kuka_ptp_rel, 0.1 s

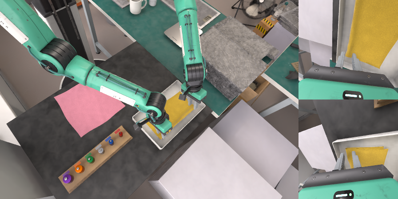R joints 35 -8 -29 46 -1 -62 123, 715 -22 38, 36 -1 -93, -93 4 -36, 24. L joints 46 22 -69 59 39 -53 -51, 718 195 38, 37 -2 -93, -93 4 -37, 24. Torso joints 865. Base. Camera 775 -247 819, -25 34 -90, 68 73 9

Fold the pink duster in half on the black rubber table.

R: PTP_REL {A1 -1.31, A2 0.95, A3 0.29, A4 4.89, A5 0.45, A6 -3.97, A7 -0.72}
L: PTP_REL {A1 0.58, A2 1.06, A3 -0.41, A4 3.40, A5 0.40, A6 -2.81, A7 1.46}
